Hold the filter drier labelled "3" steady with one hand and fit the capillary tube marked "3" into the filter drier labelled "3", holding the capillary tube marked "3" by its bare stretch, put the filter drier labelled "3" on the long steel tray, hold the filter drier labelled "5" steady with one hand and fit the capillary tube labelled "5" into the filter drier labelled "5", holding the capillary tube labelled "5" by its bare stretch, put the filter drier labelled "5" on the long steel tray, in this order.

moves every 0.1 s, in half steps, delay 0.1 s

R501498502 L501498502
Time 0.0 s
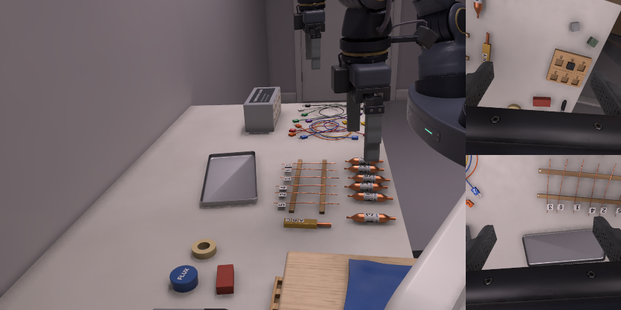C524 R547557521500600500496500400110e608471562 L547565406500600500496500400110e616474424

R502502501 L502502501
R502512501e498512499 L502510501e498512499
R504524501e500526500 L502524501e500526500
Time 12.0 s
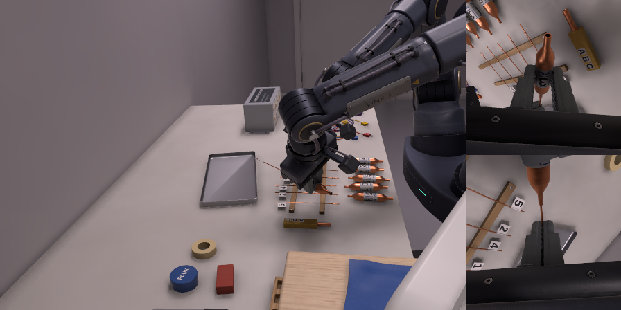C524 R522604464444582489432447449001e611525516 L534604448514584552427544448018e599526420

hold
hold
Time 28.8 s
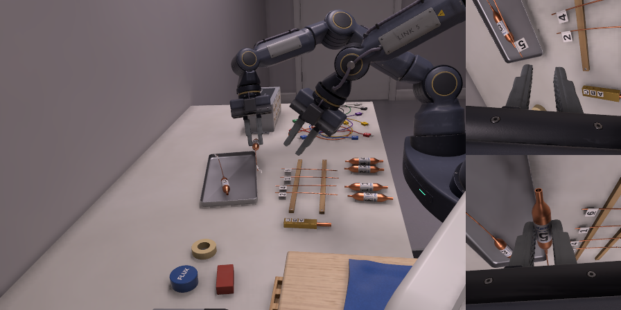C524 R504611525504590457600496500017e573548580 L527595476446583513570553452024e624507448

R456534502500494506500
R460538495
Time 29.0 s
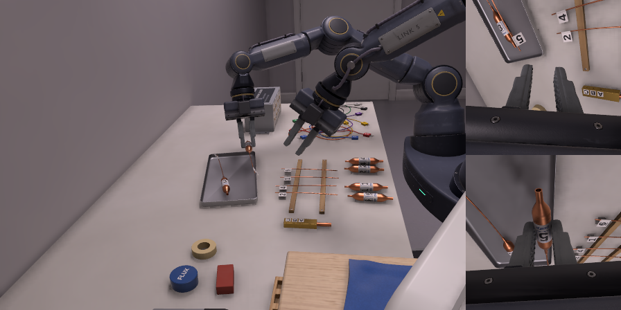C524 R499614526503590457600499505017e570553578 L527595476446583513570553452024e624507449

R469534493
R479530494
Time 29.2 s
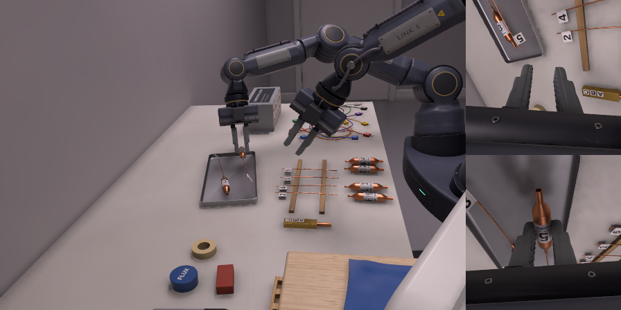C524 R495619526502590457600500505017e567558575 L527595476446583513570553452024e624507449

R488524497
R496516499
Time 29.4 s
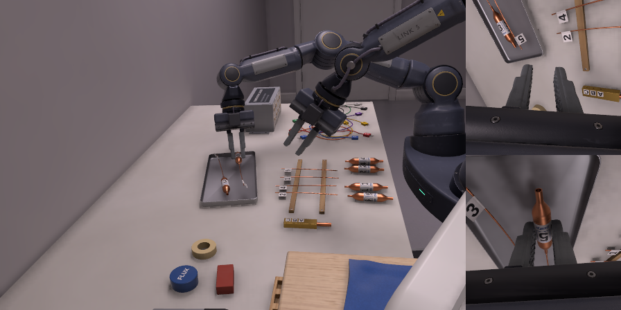C524 R493622525502590457600500505017e566560574 L527595476446583513570553452024e624507449

R498508499500500500515
R500502500
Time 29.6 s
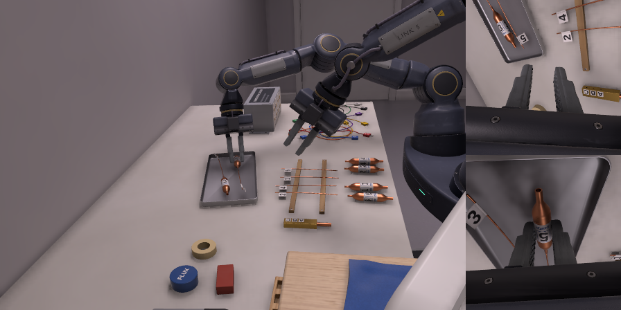C524 R493623525502590457600500505017e566561573 L527595476446583513570553452024e624507448

hold
hold
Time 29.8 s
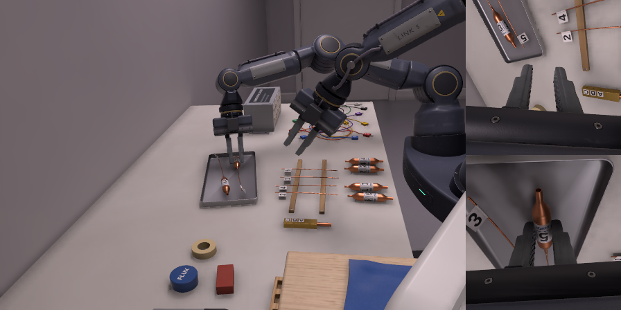C524 R492624525502590457600500505030e566561573 L527595476446583513570553452024e624507448

hold
hold
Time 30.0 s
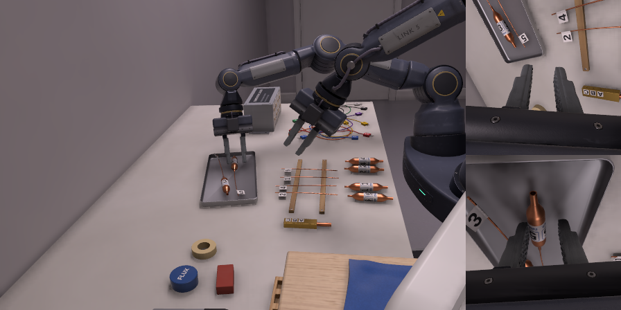C524 R493624525502590457600500505032e566561573 L527595476446583513570553452024e624507448

R504490501
R506478502
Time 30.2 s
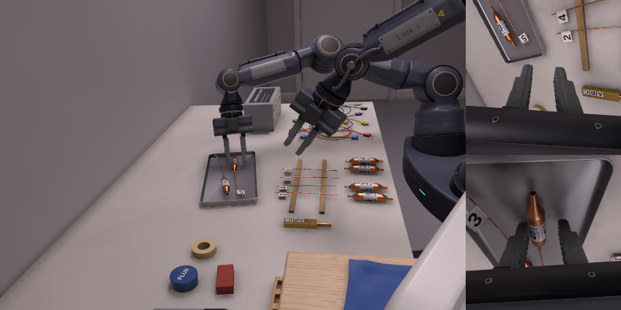C524 R493624525502590457600500505032e566561573 L527595476446583513570553452024e624507448

R514462502
R524450504
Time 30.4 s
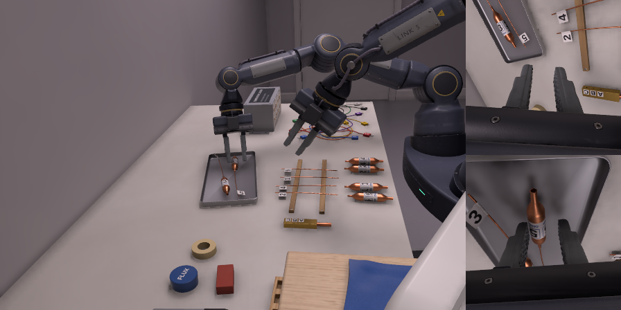C524 R493621525502590457600500505032e567559574 L527595476446583513570553452024e624507448

R535440508
R545434510
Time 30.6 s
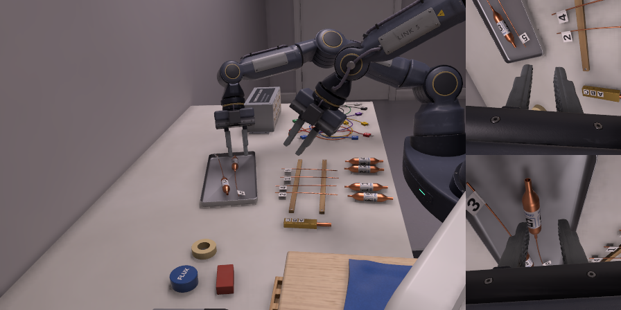C524 R496616526502590457600500505032e570554576 L527595476446583513570553452024e624507448

R551436510
R549444511
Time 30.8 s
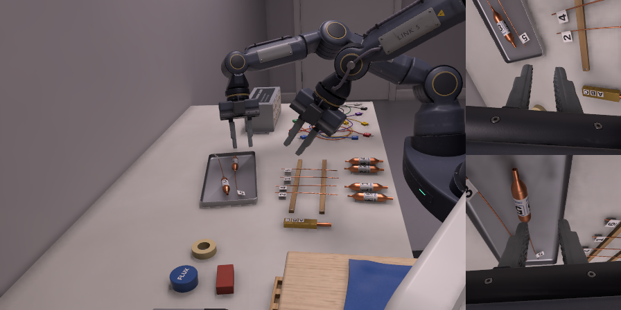C524 R501609527502590457600500505032e574547580 L527595476446583513570553452024e624507448

R537460508
R524474504
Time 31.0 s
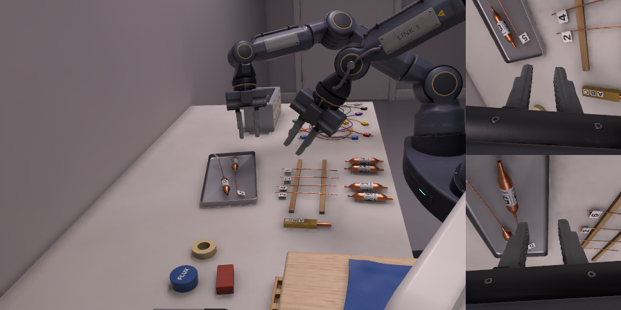C524 R505603528502590457600500505032e577543582 L527595476446583513570553452024e624507448

R512486501
R506494502
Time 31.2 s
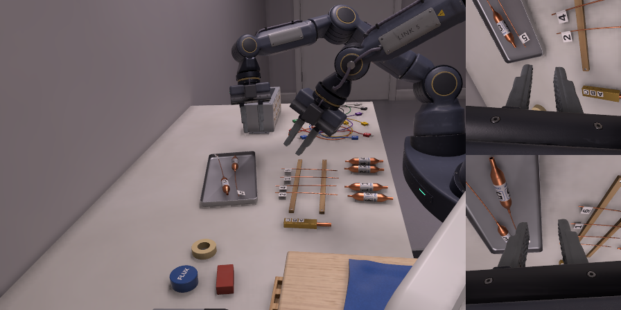C524 R507601528502590457600500505032e578542583 L527595476446583513570553452024e624507449

hold
hold
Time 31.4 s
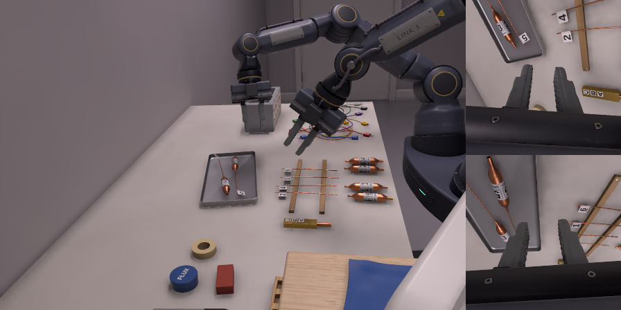C524 R507601528502590457600500505032e579542583 L527595476446583513570553452024e624507449

hold
hold
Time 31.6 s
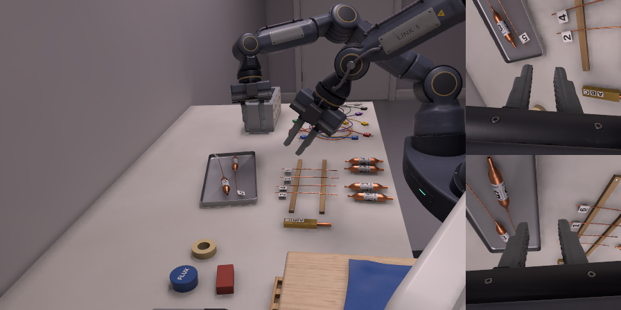C524 R507601528502590457600500505032e579542583 L527595476446583513570553452024e624507449

hold
hold
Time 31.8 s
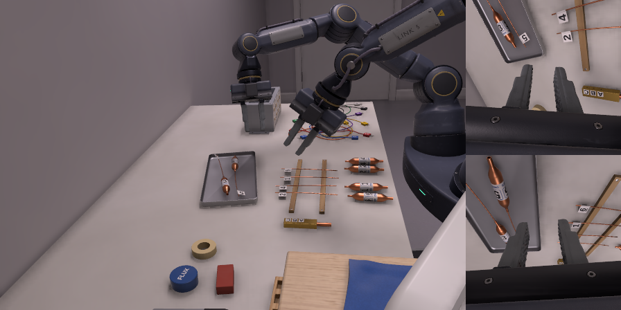C524 R507601528502590457600500505032e579542583 L527595476446583513570553452024e624507449

hold
hold
